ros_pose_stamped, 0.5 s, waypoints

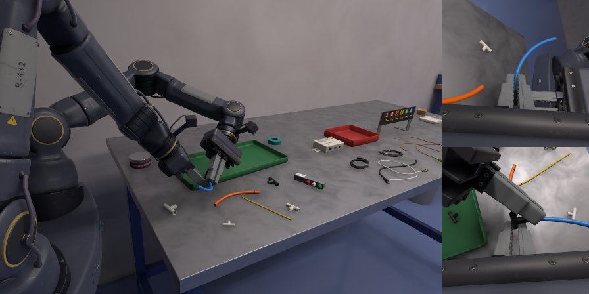R 430 46 61, 64 0 -76, 0 -100 1, 8. L 451 22 80, -50 -73 -47, -71 2 71, 5. Camera 255 -583 427, 31 87 -38, 95 -32 3
right_pose: {position: {x: 0.4302, y: 0.0461, z: 0.0615}, orientation: {x: 0.939, y: 0.001, z: 0.343, w: 0.002}}
right_gripper: {position: 0.0083}
left_pose: {position: {x: 0.4506, y: 0.0216, z: 0.0795}, orientation: {x: 0.699, y: -0.499, z: 0.011, w: 0.512}}
left_gripper: {position: 0.0045}

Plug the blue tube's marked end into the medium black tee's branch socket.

right_pose: {position: {x: 0.4298, y: 0.0471, z: 0.0624}, orientation: {x: 0.939, y: 0.002, z: 0.343, w: 0.001}}
right_gripper: {position: 0.0223}
left_pose: {position: {x: 0.4502, y: 0.0207, z: 0.0794}, orientation: {x: 0.699, y: -0.498, z: 0.011, w: 0.513}}
left_gripper: {position: 0.0000}
